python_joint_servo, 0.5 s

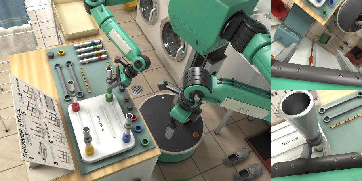R joints 82 15 -114 112 -142 99 -49, 543 -56 993, 63 -31 -71, -44 -90 0, 25. L joints 101 67 -87 110 99 -100 -31, 524 372 1231, 0 -1 -100, -96 -26 1, 110. Torso joints 777. Base. Camera 921 592 1906, -41 -48 -78, -82 56 8
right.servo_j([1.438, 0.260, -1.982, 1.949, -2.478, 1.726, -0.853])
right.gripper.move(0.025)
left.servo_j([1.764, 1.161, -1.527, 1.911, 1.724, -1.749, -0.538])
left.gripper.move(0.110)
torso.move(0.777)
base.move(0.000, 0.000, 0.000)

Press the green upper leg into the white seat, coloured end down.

right.servo_j([1.415, 0.251, -2.002, 1.924, -2.500, 1.708, -0.843])
right.gripper.move(0.000)
